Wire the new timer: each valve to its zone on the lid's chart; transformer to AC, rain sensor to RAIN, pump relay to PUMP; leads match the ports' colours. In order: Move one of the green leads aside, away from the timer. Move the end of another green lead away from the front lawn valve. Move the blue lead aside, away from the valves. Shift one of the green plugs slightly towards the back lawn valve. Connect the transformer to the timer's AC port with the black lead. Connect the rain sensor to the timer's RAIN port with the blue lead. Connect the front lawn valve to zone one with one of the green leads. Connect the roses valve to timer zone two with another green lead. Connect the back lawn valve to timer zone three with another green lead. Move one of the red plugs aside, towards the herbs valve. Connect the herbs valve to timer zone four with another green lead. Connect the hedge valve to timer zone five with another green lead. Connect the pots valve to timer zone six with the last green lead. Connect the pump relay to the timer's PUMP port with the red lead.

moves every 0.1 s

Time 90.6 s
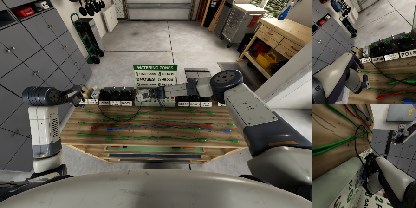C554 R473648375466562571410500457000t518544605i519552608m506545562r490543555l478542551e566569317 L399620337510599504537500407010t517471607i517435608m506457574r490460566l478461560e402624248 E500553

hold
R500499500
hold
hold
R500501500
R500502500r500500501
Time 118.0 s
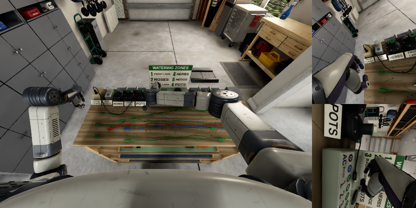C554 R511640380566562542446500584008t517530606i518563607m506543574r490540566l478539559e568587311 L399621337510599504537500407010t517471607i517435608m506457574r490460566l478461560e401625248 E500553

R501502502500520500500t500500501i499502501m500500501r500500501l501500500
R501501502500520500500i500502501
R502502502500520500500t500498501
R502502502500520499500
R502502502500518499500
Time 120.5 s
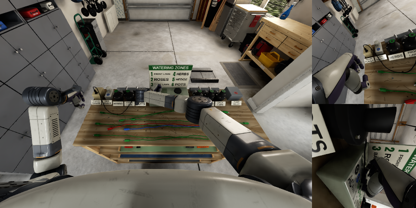C553 R513648381578562511487499599003t517533607i518560609m506543575r490540567l479539559e545592308 L399620337510599504537500407010t517471607i517435608m506457574r490460566l478461560e401625248 E500553

Rt503520487i504480485m500500497r500500497l500500497
Rt504528480i506475479m500500497
Rm500500497r500500497l501500497
Rt505528480i506473479m500500497r500500497
Rm500500497r500500497l501500498
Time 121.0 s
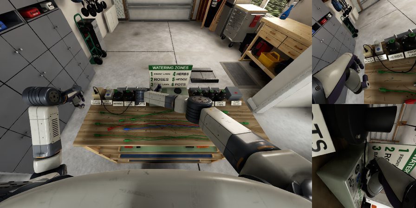C553 R513648381578562511487499599001t517535606i519560608m506543570r490540562l479539556e545592309 L399620337510599504537500407010t517471607i517435608m506457574r490460566l478461560e401625248 E500553

Rm500500497r500500497l500500498
R500503500
R500496499499499500500t505527479m500500497r500500497l500500498e505495503
R500487499499497502500e513491506
R499475499499495505500t504526480i506474479m500500497r500501498l500501498e522488509
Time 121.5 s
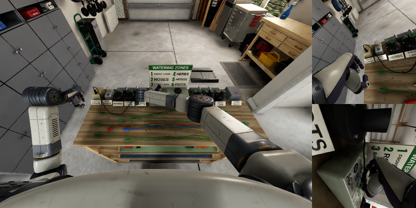C554 R513647380578562512486500599001t518535606i518560608m506543566r491539559l479539553e548591309 L399620337510599504537500407010t517471607i517435608m506457574r490460566l478461560e402624248 E500553

R497467498498494508500t502522484i505476483m500500497r500501498l500501498
R495463497498494511500t501519487i504480487r500501497l500501498
R493463497497494515500t501515490i503484490m500501498
R491467498495494517500r499501499l500501499
R490470498495494517500t501514491m500502499r499502500
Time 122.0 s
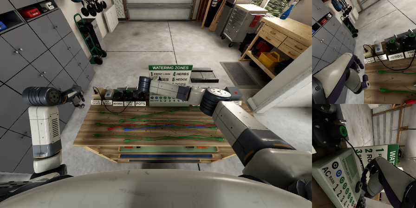C554 R509629379560578517474500597001t518535606i519559608m506544562r491541555l478541550e562585313 L399621337510599504537500407010t517471607i517435608m506457574r490460566l478461560e401625248 E500553

R488470498495495517500t501513492i502486491l500501500e517491502
R487469497495496517500m500501500r500502500e513489503
R484469497494498517500m500500501
R482470496493498517500
R481470495493498517500
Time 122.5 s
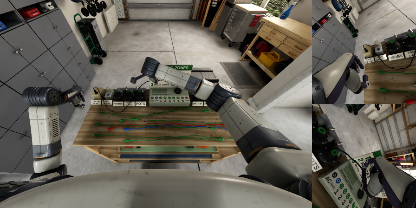C554 R500615377533594511468500595000t516536605i525558608m506545562r490543555l478542550e567581314 L399621337510599504537500407010t517471607i517435608m506457574r490460566l478461560e401625248 E500553

R481472494493498517500
R482475491493499518500t505511495i497487492l500500501
R483478489493499518500
R485482486495499518500
R487486482496500518500
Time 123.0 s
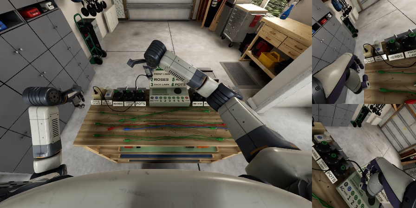C554 R490602372502600501465500594001t518535606i518558608m506545563r490543556l478542551e568581313 L399621337510599504537500407010t517471607i517435608m506457574r490460566l478461560e402625248 E500553

R492492477496503518500
R495496474496505517500
R500502471496507516500t502515492i503486491e517522486
R502505469496509516500t502513493i503488492
R504508469495510515500
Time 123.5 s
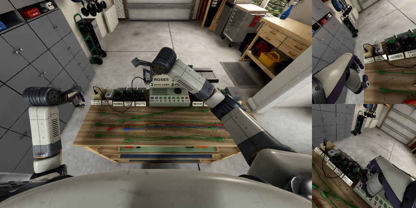C554 R487601358472596496475497597001t519535606i519558608m506545563r490543556l478542551e576593307 L399621337510599504537500407010t517471607i517435608m506457574r490460566l478461560e402625248 E500553

R505509468495510514500
R506509471496510512500
R505508476497509510500
R502505486
R501502495499502502500
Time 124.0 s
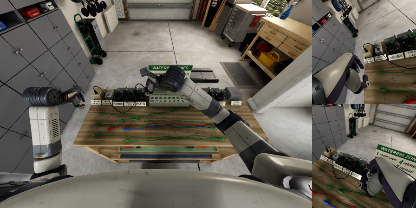C553 R488604345453588497491499600001t519535605i518558608m506545563r490543556l478542551e581604297 L399621337510599504537500407010t517471607i517435608m506457574r490460566l478461560e401625248 E500553

hold
R500501501
hold
hold
R503505507500505502500
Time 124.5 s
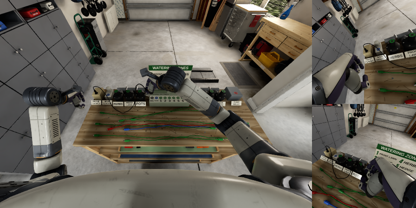C554 R489605345453588496491499600001t519535605i518558608m506545563r490543556l478542551e582605297 L399621337510599504537500407010t517471607i517435608m506457574r490460566l478461560e402625248 E500553

R506511514500512505500
R508516519500516507500t500513493
R507518521501517507500
R507520522501517506500
R506523523501518505500e493513491
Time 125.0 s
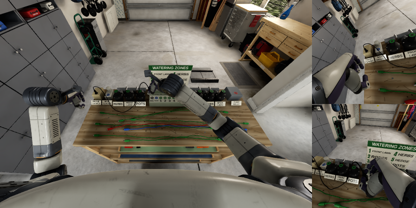C554 R492612355445583510517499599001t518535605i518558608m506545563r490543556l478542551e580611291 L399621337510599504537500407010t517471607i517435608m506457574r490460566l478461560e401625248 E500553

R504526523501518505500e490512492
R503528523501518504500t501514493i503486491
R503532523502518503500t502517491i504483489
R502535522502517502500t502520488i504481486
R501534519502514501500t503523486i505479484
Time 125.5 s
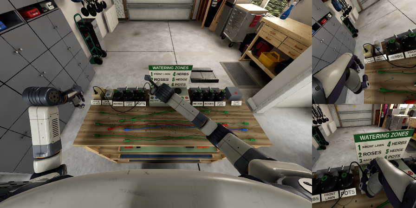C554 R494627367446579529546499589001t518535605i518558607m506545563r490543556l478542551e573618287 L399621337510599504537500407010t517471607i517435608m506457574r490460566l478461560e401625248 E500553

R501531516502511501500t503525483i506477481
R501526512502507500500t504526481i506474479e491505496
R501519508502505500500t503525483i506475480e495502498
R500509504t502521487i505478484m500500499r499501499l500501499
R500504501t502516491i504481488m500501498r499501498l500501498
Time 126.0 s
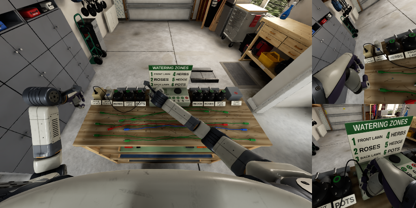C554 R494638373449578538557497582000t518537605i518558607m506545563r490543556l478542551e569620284 L399621337510599504537500407010t517471607i517435608m506457574r490460566l478461560e401625248 E500553

Rt501512494i503485491
R500500500t502511495i503487492
Rm500499501r500500501l501499501
R499502500501500501500
R498505501503500505500
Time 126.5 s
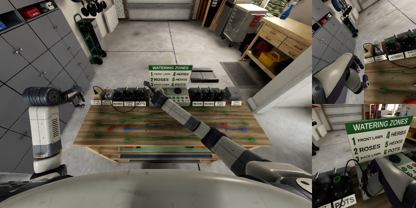C554 R494639373449577538557497582001t518535606i518558608m506545562r490544555l478542550e569621284 L399621337510599504537500407010t517471607i517435608m506457574r490460566l478461560e402625248 E500553

R496509501504500508500
R495510501505500509500
R496509501504500508500
R498508501503501505500
R500506502
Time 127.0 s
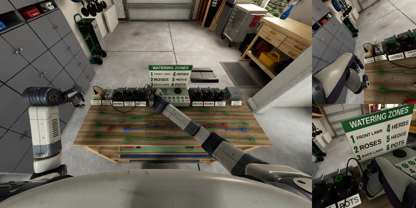C554 R492643374440567543558499582001t518535606i518558608m506545562r490544555l478542550e569624279 L399621337510599504537500407010t517471607i517435608m506457574r490460566l478461560e402625248 E500553

R500505502
R501504502
R501504501
R501504501t501513493i503486491m500500501
Rt501516491i504483489
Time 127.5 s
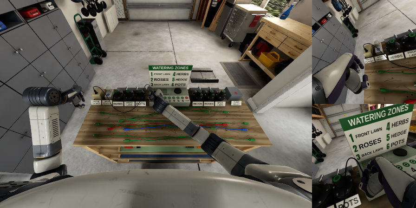C553 R492645375440567544558498582001t518535605i519558607m506545562r490544555l478542550e568624279 L399621337510599504537500407010t517471607i517435608m506457574r490460566l478461560e401625248 E500553

R501503500t501519489i504481487
Rt502522487i505479485
R502504498t503524485i506477482
R503504498t503526482i506475479
R503504498
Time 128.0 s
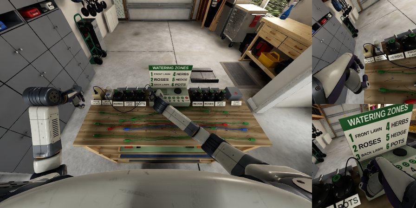C554 R492645375440567544558498582000t518536605i518558607m506545563r490544555l478542550e569624279 L399621337510599504537500407010t517471607i517435608m506457574r490460566l478461560e402625248 E500553

R502505498
R502506498i506474479
hold
hold
R503506498
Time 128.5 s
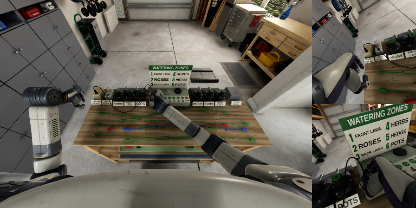C553 R492645375440566544558498582000t519537605i519558607m506545563r490544555l478542550e569625278 L399621337510599504537500407010t517471607i517435608m506457574r490460566l478461560e402625248 E500553

R504507497
R505508497
R505510496
R505511496
R504510497t502524485i506473478
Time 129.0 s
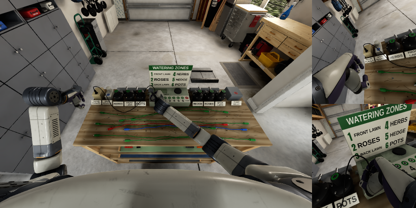C553 R493646374439566544558498582000t520541602i520552605m506546561r490544555l478542550e570625277 L399621337510599504537500407010t517471607i517435608m506457574r490460566l478461560e402625248 E500553

Rt502524484i505478483
hold
Rt502525482i505477481
Rt503526480i506476479
hold
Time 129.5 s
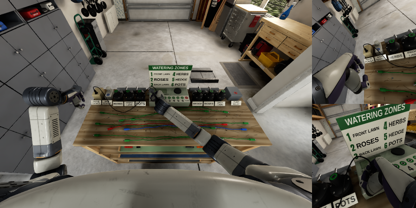C553 R494646374440566544558498582000t520541604i520551607m506546561r490544555l478542550e570625277 L399621337510599504537500407010t517471607i517435608m506457574r490460566l478461560e401625248 E500553

hold
R499506501t503526479i506475478
R498502501
R497498502e500497505
R497494502t503526478i506475477
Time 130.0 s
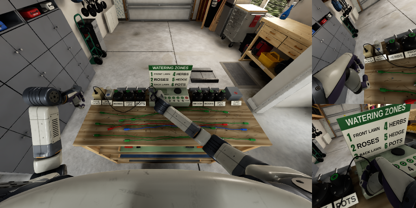C553 R493645374440567544558498582000t520542605i519552607m506546562r490544555l478542550e570625278 L399621337510599504537500407010t517471607i517435608m506457574r490460566l478461560e401625248 E500553

R500488502t503526477
R504483501499499499500t503525479i506475478
R509482501497496495500t502522483i505478482m500500499
R511485502494492490500i505477481
R511490503492490487500t503525479i506475478m501500500
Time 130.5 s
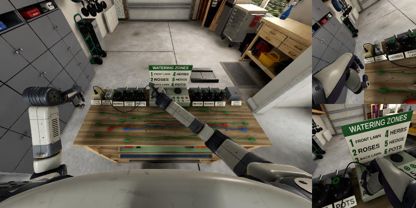C553 R496638374443573538553498584000t520543606i519552608m506545562r490544555l478542550e574621283 L399621337510599504537500407010t517471607i517435608m506457574r490460566l478461560e401625248 E500553

R510494503492490486500t504527476i507473474m500500501
R508496502492490487500
R505497501495493491500
R502499500i507473474
hold
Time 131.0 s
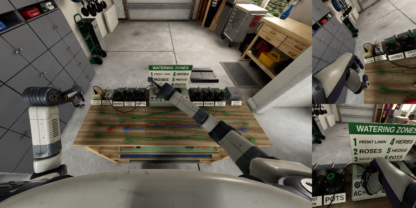C554 R500637374453585523541499591000t520543606i519552608m506545563r490544555l478542550e577614290 L399621337510599504537500407010t517471607i517435608m506457574r490460566l478461560e402625248 E500553

R500500500
hold
hold
hold
hold
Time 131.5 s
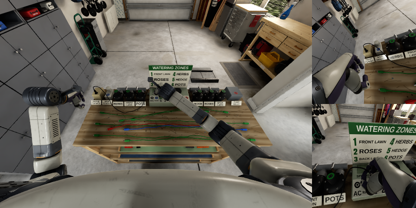C554 R500637374453585523542499591000t520543606i519552608m506545563r490544555l478542550e577614290 L399621337510599504537500407010t517471607i517435608m506457574r490460566l478461560e402625248 E500553

hold
hold
hold
hold
hold
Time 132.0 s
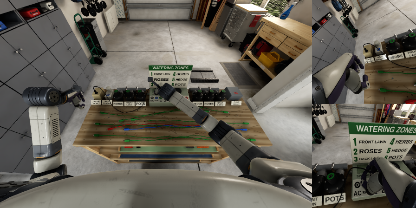C554 R500637374453585523542499591000t520543606i519552608m506545563r490544555l478542550e577614290 L399621337510599504537500407010t517471607i517435608m506457574r490460566l478461560e402625248 E500553

hold
hold
hold
hold
hold
hold
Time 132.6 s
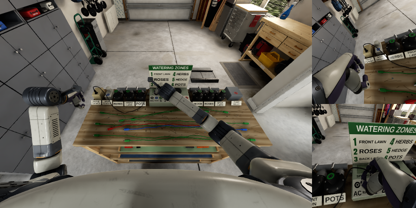C554 R500637374453585523542499591000t520543606i519552608m506545563r490544555l478542550e577614290 L399621337510599504537500407010t517471607i517435608m506457574r490460566l478461560e402625248 E500553

hold
hold
hold
hold
hold
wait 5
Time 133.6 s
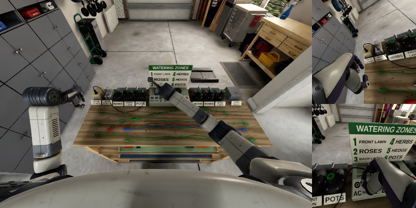C554 R500637374453585523542499591000t520543606i519552608m506545563r490544555l478542550e577614290 L399621337510599504537500407010t517471607i517435608m506457574r490460566l478461560e402625248 E500553

hold
hold
hold
hold
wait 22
R503498501497495494500
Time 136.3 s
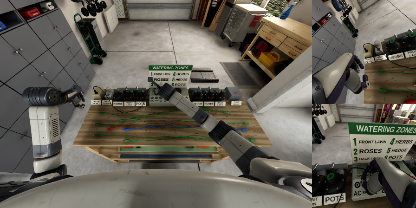C554 R500637374453585523542499591000t520543606i519552608m506545563r490544555l478542550e577614290 L399621337510599504537500407010t517471607i517435608m506457574r490460566l478461560e402625248 E500553

R507495502495491489500
R509493503494489486500
R508495503494488485500
R508495503495489484500
R509495502496490483500
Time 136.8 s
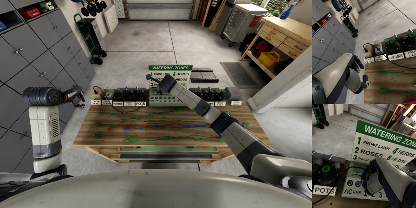C554 R504635375469595509526500597000t520543606i519552608m506545563r490544555l478542550e578606297 L399621337510599504537500407010t517471607i517435608m506457574r490460566l478461560e401625248 E500553

R509495502496490483500
R508495503497491483500
R508496503498492483500
R509497502498492483500
R509497502498492482500e497483511
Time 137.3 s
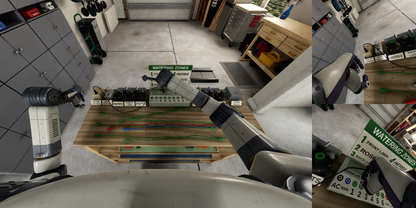C554 R510633376498600501510499599000t520543606i519552608m506545563r490544555l478542550e576598304 L399621337510599504537500407010t517471607i517435608m506457574r490460566l478461560e402625248 E500553

R509498503499492482500
R509498503500493482500
R509499502500493482500
R509499502500493482500
R509500503501493482500
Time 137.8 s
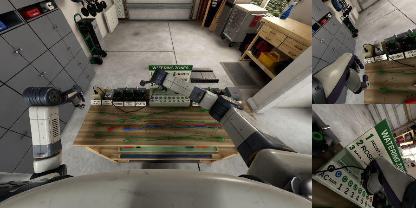C554 R516632377533595502495500600000t520543606i519552608m506545563r490544555l478542550e573591308 L399621337510599504537500407010t517471607i517435608m506457574r490460566l478461560e402625248 E500553

R509501502501494482500
R509501502502494481500
R510502502502494481500
R510502502503494482500
R510503502503494482500
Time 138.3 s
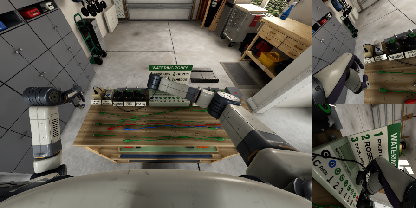C554 R523632379561579509485500599000t520543606i519552608m506545563r490544555l478542550e570589310 L399621337510599504537500407010t517471607i517435608m506457574r490460566l478461560e402625248 E500553

R509503502503494484500e498494503
R506502501502496490500
hold
hold
R500500500
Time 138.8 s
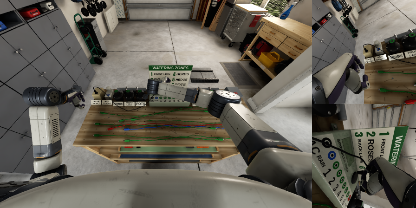C554 R525632379571568515479500598000t520543606i519552608m506545563r490544555l478542550e570587311 L399621337510599504537500407010t517471607i517435608m506457574r490460566l478461560e402625248 E500553

hold
hold
hold
hold
hold
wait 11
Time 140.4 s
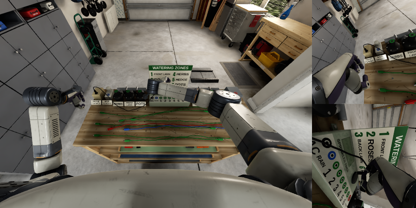C554 R525632379571569515479500598000t520543606i519552608m506545563r490544555l478542550e570587311 L399621337510599504537500407010t517471607i517435608m506457574r490460566l478461560e402625248 E500553

hold
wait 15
R495501494500499499500
R490503487500497498500
R485506483501495497500
R484509483501494496500
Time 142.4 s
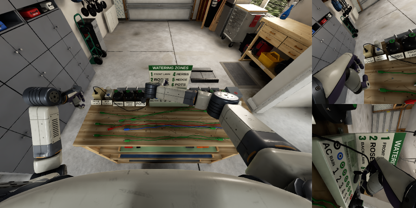C554 R521634375572566519474500597000t520543606i519552608m506545563r490544555l478542550e569588310 L399621337510599504537500407010t517471607i517435608m506457574r490460566l478461560e402625248 E500553

R484515486501493495500
R486519489502492495500
R489522493501494496500
R491523495500495498500
R493520497500497500500
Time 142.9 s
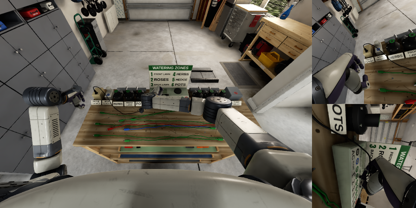C554 R515642371574561528465501594000t520543606i519552608m506545563r490544555l478542550e565593308 L399621337510599504537500407010t517471607i517435608m506457574r490460566l478461560e402625248 E500553

R495516498t504526477i507474475r500500501l500500501
R498510499t501517490i504483487m500500502r500498502
R499503500500499500500t498492505i499508503m500499505r500499503l501498505
R500500500t496474508i496529507m500497508r500498508l502497506
Rt495468508i496531506m500499508r500499505l501498507e501497502
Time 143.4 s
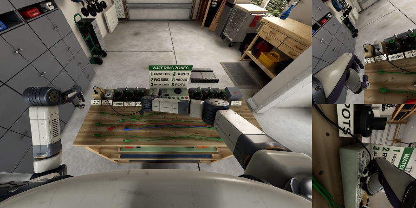C554 R514647370573561529463500593001t518536610i518561612m506543568r490542559l478540555e564595307 L399621337510599504537500407010t517471607i517435608m506457574r490460566l478461560e402625248 E500553

Rt496475504m500500506
Rt498488500m500501504r500500502l500500502
Rt500496499l500500501
Rr500500502
Rr500500502
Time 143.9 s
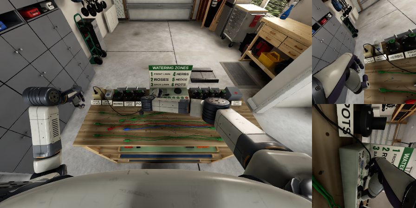C554 R514647370573561529463500593038t515511614i515583615m506544574r490541564l478539559e564594308 L399621337510599504537500407010t517471607i517435608m506457574r490460566l478461560e402625248 E500553

hold
Rr500499501
Rr500499501
hold
R500500501t500497505i500504506
R499501504t500497506
R497501506
R496501508t500499502
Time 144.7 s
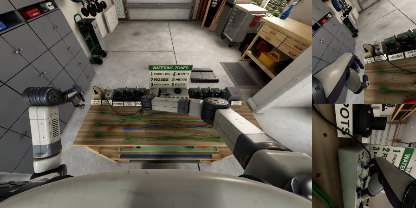C554 R514647372573561529463500593045t514505619i515587621m506544574r490540566l478539559e563594308 L399621337510599504537500407010t517471607i517435608m506457574r490460566l478461560e401625248 E500553

R496502509t500500501
R497502509
R497501509t501506500
Rt501508500
Rt501510499i501502501
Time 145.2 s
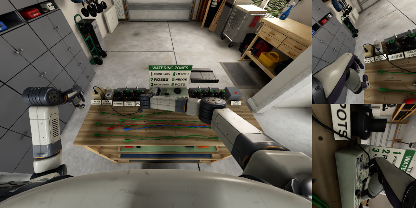C553 R512647375574561529463501593046t514504621i515587621m506544574r490540566l478539559e560594309 L399620337510599504537500407010t517471607i517435608m506457574r490460566l478461560e401625249 E500553

Rt501511499
Rt502505499i501500500
Ri501501500
hold
R500502500t501499500
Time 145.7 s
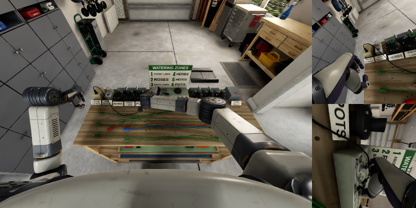C553 R512647375573561529463500593039t514511619i515588621m506544574r490540566l478539559e560594309 L399621337510599504537500407010t517471607i517435608m506457574r490460566l478461560e401625248 E500553

Rt501497501i500501502
R500501500499504503500t503488505i501511504
R500500500497508508500t503488505i501513504
R500500501496511510500t503489504
R501500501497512511500t506493501
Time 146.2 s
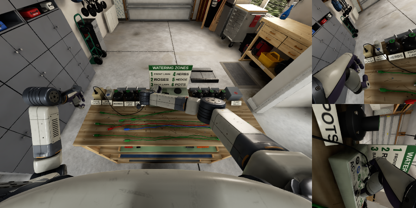C553 R512646375570568521471500596057t513500625i515601625m506544574r490540566l478539559e559594308 L399621337510599504537500407010t517471607i517435608m506457574r490460566l478461560e402625248 E500553

R501499501498513511500
R500499501498513512500t503507501i500492502m500500499r500500499
R500499501498513511500t501524501i500476503m500500497r500500497l501500498
R500499501499513511500t502540498i502460501
R500500501499509508500t503543495i503460498m500500497r500500497l501501497e499498501
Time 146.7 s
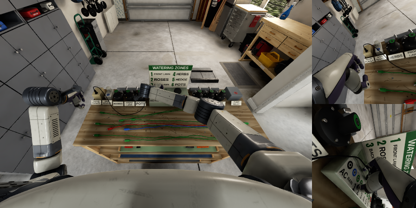C553 R511645375558581505493499600032t514515626i515581628m506544572r490540564l479539558e557595308 L399621337510599504537500407010t517471607i517435608m506457574r490460566l478461560e402625248 E500553

R500502500499504504500t503524495i503476496m500500497r500500497
Rt499467500i499528497m500500499r500500499l501500500
Rt498457503i499543497m500500502r500500502l500499503
Rt499464501i499548495r500500502
Rt501481498i500520496m500500504r500500502
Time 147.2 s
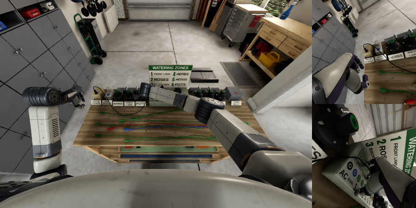C554 R511646375556583502496500600061t514498625i515606623m506544572r490540564l479539559e557594308 L399621337510599504537500407010t517471607i517435608m506457574r490460566l478461560e402625248 E500553

R501501501t501493499i500499501r500500502l500500501
Rt501496499i500490503
hold
Rt501501500
Rt500503500i500498500
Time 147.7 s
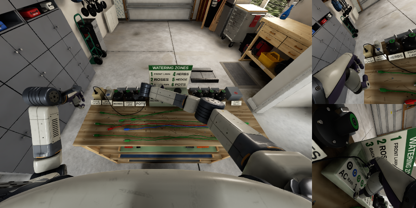C554 R511646375556583502496500600062t515493624i515598625m506544574r490540566l479539559e557595308 L399621337510599504537500407010t517471607i517435608m506457574r490460566l478461560e401625248 E500553

hold
hold
Rt500501501i501498501
R500499500
R498493502500500497500
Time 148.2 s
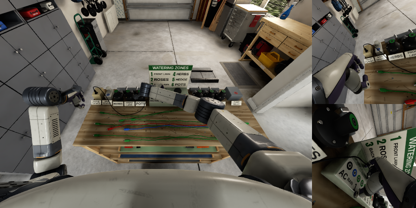C554 R511646375556583502496500600059t515496625i515597626m506544574r490540566l479539559e557594308 L399621337510599504537500407010t517471607i517435608m506457574r490460566l478461560e401625248 E500553

R497487504500500494500i500499500
R497482504500500490500i500501500
R498481503500499488500
R500482502501498486500
R501485502501497487500
